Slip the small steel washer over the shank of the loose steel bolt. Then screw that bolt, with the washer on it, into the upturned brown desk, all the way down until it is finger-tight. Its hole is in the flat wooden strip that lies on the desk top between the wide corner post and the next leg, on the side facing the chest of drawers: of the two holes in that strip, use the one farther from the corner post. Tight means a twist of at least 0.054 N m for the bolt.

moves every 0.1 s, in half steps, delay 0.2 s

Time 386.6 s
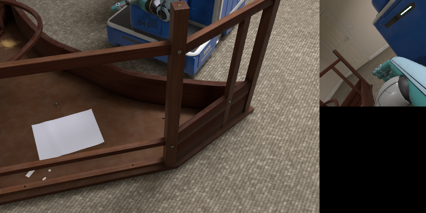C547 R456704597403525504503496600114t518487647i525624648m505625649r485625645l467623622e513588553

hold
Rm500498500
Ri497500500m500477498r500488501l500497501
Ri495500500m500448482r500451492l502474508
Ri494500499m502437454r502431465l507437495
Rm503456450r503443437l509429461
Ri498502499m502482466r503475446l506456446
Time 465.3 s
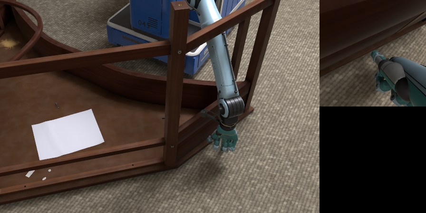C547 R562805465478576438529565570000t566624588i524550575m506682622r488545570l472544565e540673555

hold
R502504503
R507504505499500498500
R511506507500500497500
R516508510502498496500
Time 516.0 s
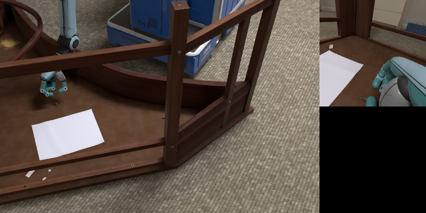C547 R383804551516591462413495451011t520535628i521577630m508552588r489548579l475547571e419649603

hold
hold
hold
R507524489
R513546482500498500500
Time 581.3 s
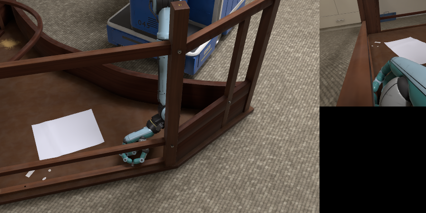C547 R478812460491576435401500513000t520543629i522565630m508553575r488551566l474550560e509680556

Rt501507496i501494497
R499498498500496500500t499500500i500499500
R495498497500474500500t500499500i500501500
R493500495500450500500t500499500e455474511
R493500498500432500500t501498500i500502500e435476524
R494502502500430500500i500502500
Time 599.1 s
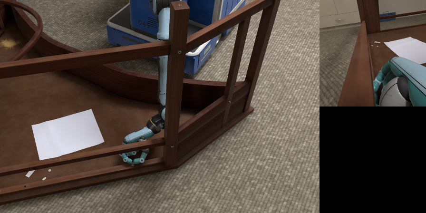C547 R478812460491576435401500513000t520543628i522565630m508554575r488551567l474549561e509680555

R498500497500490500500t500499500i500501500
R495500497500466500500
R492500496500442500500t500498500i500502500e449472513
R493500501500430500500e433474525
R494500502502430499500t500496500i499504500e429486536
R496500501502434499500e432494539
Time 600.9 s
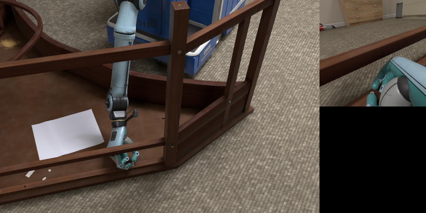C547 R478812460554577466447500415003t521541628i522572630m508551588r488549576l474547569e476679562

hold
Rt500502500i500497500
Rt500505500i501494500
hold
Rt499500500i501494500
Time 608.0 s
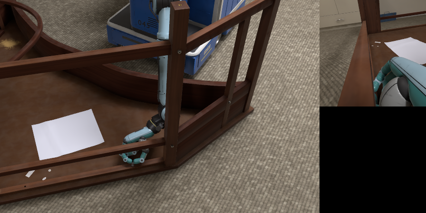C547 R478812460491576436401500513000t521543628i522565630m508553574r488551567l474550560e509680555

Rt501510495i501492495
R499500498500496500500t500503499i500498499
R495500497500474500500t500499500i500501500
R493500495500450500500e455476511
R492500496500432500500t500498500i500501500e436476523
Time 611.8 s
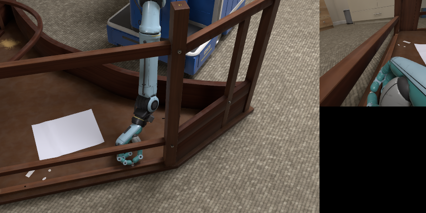C547 R478812460520576438405501470000t520543629i522565630m508552577r489549569l475548563e497676559

R504500499501552502500m500501499r500502499l500501499
R504500499
hold
R499500498
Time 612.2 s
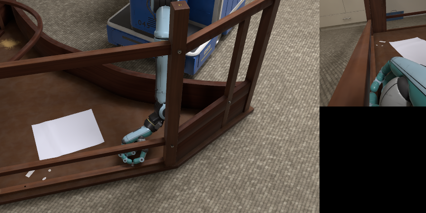C547 R478812460495576435400500508000t520543628i522565630m508553575r488550567l474549561e508679556

hold
hold
Rt502509496i502492496
R499500498500496500500t500502499i500498499
R496500498500476500500t500499500i500501500
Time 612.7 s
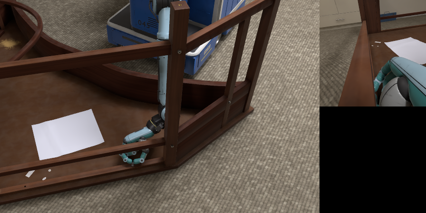C547 R478812460492576436401500513000t520543628i522565630m508554574r488551567l474550561e509680556

R493500495500450500500e456476512
R492500496500432500500t500498500i500502500e436476526
R493500501502430499500e429484536
R496500501500434497500t500497500i499504500e432494539
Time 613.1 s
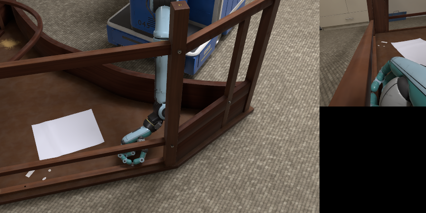C547 R478812459502576435400499496000t520542629i522566630m508554574r488551567l474550561e507678556

R496500501500440497500t500496500
R496500501499442498500t500498500i499504500m500499505r500498503l500499502
R494500499499442498500t501501500m500499507r500499505l501498506e441514535
R494500499500442500500t501503500m500500507r500499504l500498504e438508516
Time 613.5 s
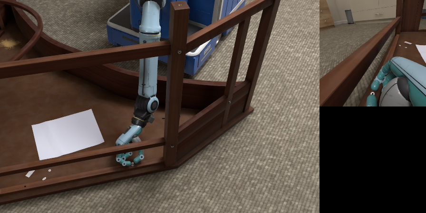C547 R478812459526577441408500460006t520538629i521570630m508554575r488551567l474550561e496677562

R494500499500444500500i500500499m500500507r500499507l501497504e434498491
R497500500500444500500m500500503l501498504e434496478
R497500500500444497500m499500503r500499506
R499500498500448497500t500500499m499500502r500500503
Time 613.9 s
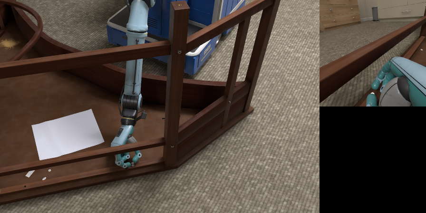C547 R478812459543577452426499433004t521541629i521572630m508553584r488548574l474546566e486678565

R497500500500464497500l500501502
Rm500500502
Ri500499500
Rm500500502
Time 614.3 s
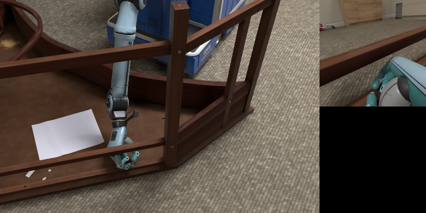C547 R479812460554577465446500416003t521541628i521572629m507553586r488548578l475546570e477678562

Rm500499502
hold
R501500502t500504500i501496500
Ri501495500
R501502502t500504500i501495500
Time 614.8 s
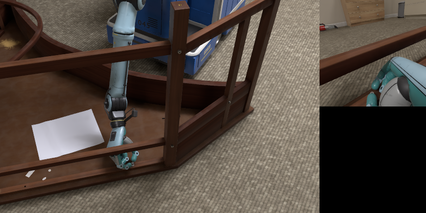C547 R478812460555576466448500415002t521541628i521571630m507551589r488548578l474546571e475679562

R501500502500502500500t500498500i500495500
R500500500t500498500i500495500
Rt500502499i500497498m500501499
R501502502500516500500t501508496i502493495m500500497r500500497l500501497
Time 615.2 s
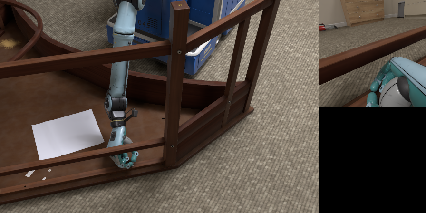C547 R478812460555576466447500415000t521543628i522566630m507551589r488548578l474546571e476679562

R502502503500534500500t501512494i502490492m500500496r500500496l501500497
R504500505500550500500i502489493m500500496l501501497
R504500505500556500500t501513494i502488493m500500496r500500497l501501497
R505500503501558502500m500500496r500500497l501501497
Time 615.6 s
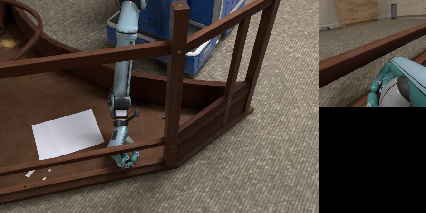C547 R478812460551576460438500422000t521543627i522566630m507552585r488548575l475547568e478678562

R505500503501560502500m500500496r500500497l500501497e566486483
R505500503501562502500t502513494m500500496r500501497l500500497
R505500503500564500500m500500496r500501497l500500497
R507500502501568502500
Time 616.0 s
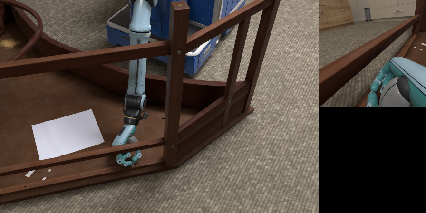C547 R478812460535576445416500446000t520544628i522566630m508552580r489548572l475548564e488676563

R507500502501572502500m500501497r499501497l500501498
R507500502501572502500
R507500499501570502500
R506502501501556502500t502513493m500501499r500502499l500501500
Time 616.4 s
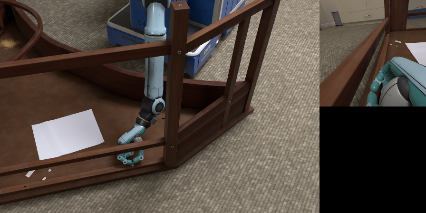C547 R478812460511576436401500483000t521543628i522565630m508552576r488550568l474549561e500675557

R506502501501536502500
hold
R500502500
hold
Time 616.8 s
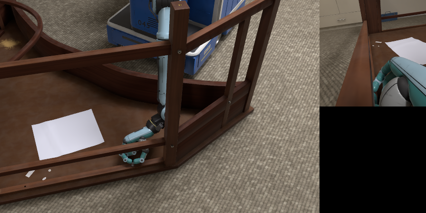C547 R478812460492576436401500513000t521543628i522565630m508554574r488551567l474550561e509680555

hold
Rt501507497i501494497
R499502498500494500500t500499500i500499500
R496500498500474500500i500501500
R493500498500450500500t500499500e455472508
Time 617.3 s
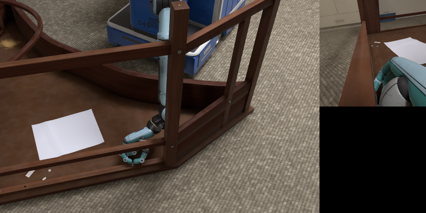C547 R478812460491576436401499513000t521543628i522565630m508554574r488551567l474550561e510680556

R493500498500432500500t500498500i500502500e435472521
R494500499500428497500e428482532
R496500501500432497500t500496500i499504500
R496498501500438497500t500498500i499504500m500499505r500498503l501498503
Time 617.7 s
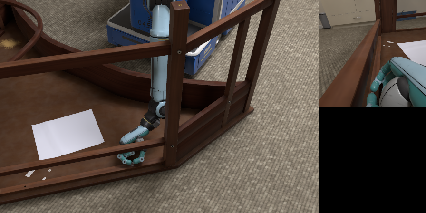C547 R478812460508576436401499486001t521541628i522567630m508554574r488551567l474550561e504677556

R496498498500440500500t500500499m500498508r500499503l500499503
R495498497500440500500t500502500m500498509r500498507l501498506
R493500498500440500500m500498505l500499504e437510520
R494500499499442498500i500500499m500499504r500500504e434506501
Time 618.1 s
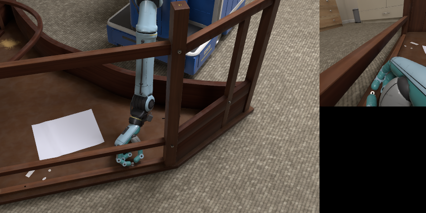C547 R478812460531577444413500451004t521539628i521571630m508552581r488550570l474549563e493676562

R495498497499442498500m500500503r500500502l500500502
R496500498500442497500m500502504r500500502
R496498498500452497500m500501502r500500502l501500502
R497500500502470499500m500501502r500500502l501500502
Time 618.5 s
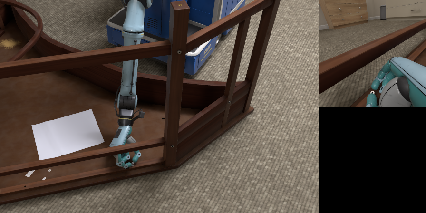C547 R479812460547577457434499425002t521541628i521571630m508550586r488549575l474547568e483678564

R498498501r500499502
Rl500499501
Rl500499501
R500500500
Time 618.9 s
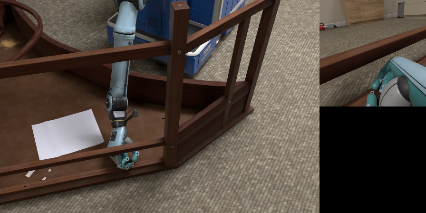C547 R479812460554577466447500415003t521541628i521571630m508552588r488549578l475547570e476679562

Rt500502500i500498500
Rt500505500i501495500
hold
Rt500504500i501495500
R500498500500502500500t500499499i500495500
